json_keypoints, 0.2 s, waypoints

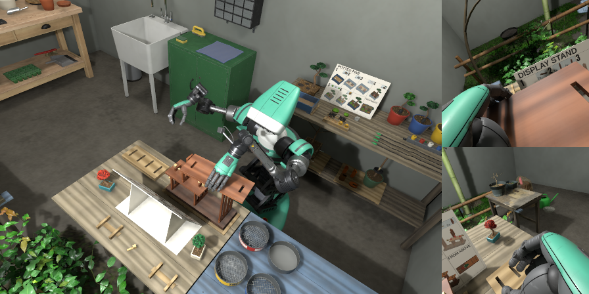R 552 -304 1118, 49 48 -73, 71 -70 2, 29, tips 15 25 124, 21 69 125, 4 69 126, -12 70 122, -28 72 109. L 641 146 1165, 8 -22 -97, -94 -34 0, 96, tips 15 19 119, 21 -112 120, 4 -111 122, -12 -111 119, -33 -110 98. Base. Camera 1185 727 2112, -50 -52 -69, -78 63 9
{"right": {"points": [492.6, -361.7, 1204.8, 534.2, -286.8, 1117.3, 569.2, -321.3, 1118.1], "thumb": [15.0, 24.9, 124.3], "index": [21.3, 68.6, 125.4], "middle": [4.4, 69.5, 125.5], "ring": [-12.3, 69.6, 121.9], "little": [-27.8, 71.7, 109.1]}, "left": {"points": [631.3, 172.9, 1281.8, 586.1, 126.1, 1165.5, 695.1, 165.8, 1165.0], "thumb": [15.3, 19.0, 119.4], "index": [21.0, -112.0, 120.1], "middle": [4.3, -111.4, 122.2], "ring": [-12.5, -111.3, 119.2], "little": [-33.4, -110.5, 98.3]}, "base": [0.0, 0.0, 0.000]}

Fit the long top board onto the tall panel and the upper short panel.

{"right": {"points": [492.1, -361.5, 1205.3, 533.6, -286.5, 1117.8, 568.9, -321.3, 1118.7], "thumb": [15.1, 24.2, 123.6], "index": [21.3, 68.5, 125.4], "middle": [4.4, 69.8, 125.5], "ring": [-12.3, 70.1, 121.9], "little": [-27.7, 71.8, 109.1]}, "left": {"points": [616.7, 125.9, 1280.2, 568.4, 81.0, 1164.4, 679.6, 114.0, 1163.2], "thumb": [12.7, 2.2, 123.5], "index": [20.9, -102.8, 123.4], "middle": [4.9, -103.2, 123.5], "ring": [-11.9, -105.7, 120.8], "little": [-34.0, -111.1, 97.5]}}
